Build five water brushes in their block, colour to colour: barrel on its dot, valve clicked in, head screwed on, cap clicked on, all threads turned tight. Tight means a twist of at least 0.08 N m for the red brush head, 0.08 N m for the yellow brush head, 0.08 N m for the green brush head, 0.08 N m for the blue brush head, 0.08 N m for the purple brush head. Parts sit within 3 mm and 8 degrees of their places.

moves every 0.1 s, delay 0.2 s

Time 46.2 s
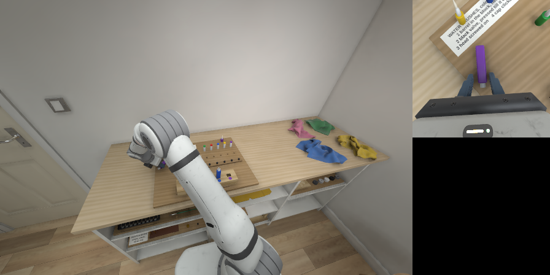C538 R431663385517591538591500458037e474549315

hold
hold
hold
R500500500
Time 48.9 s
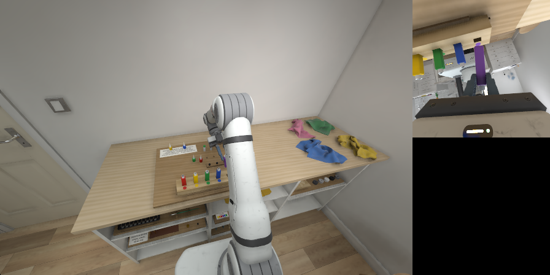C538 R524628366532553422595481525022e518545335

R504515497496501503500
R500509499
R500504500
hold
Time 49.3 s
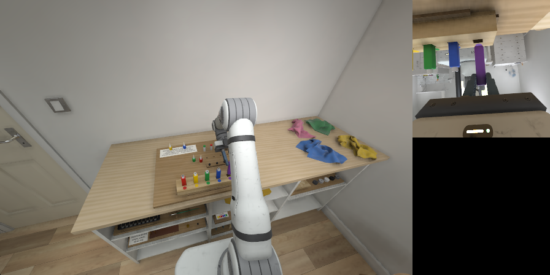C538 R530633362521542412597500524022e523550341

hold
hold
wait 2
R500502500
R499504501
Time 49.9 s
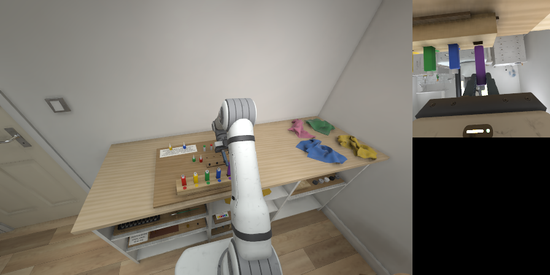C538 R530634362521542412597500524022e523551341

R499508501
R500512500
R500514499
R500515500
